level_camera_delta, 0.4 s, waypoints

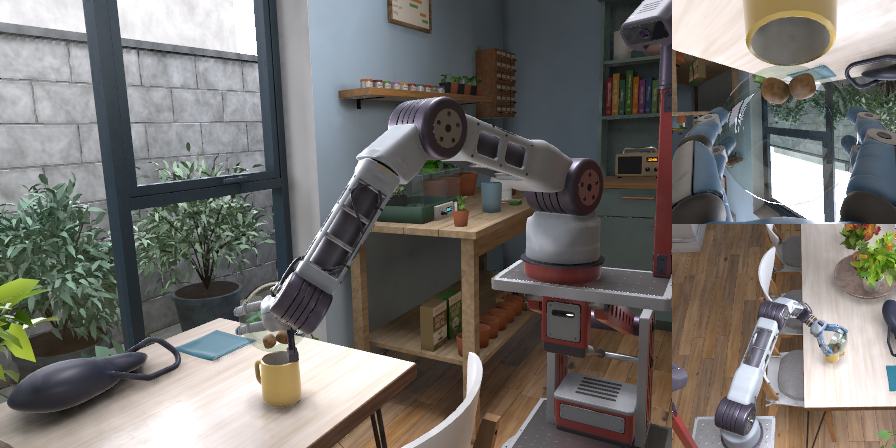R -134 347 1028, -27 38 89, -96 -1 -29, 126, tips 19 -70 147, 18 78 144, -18 76 142, -18 -68 146. Camera 513, -1 16 99, 100 5 0

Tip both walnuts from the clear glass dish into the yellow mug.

R503500491515500504491t498533504i503456507m503469507r503534505
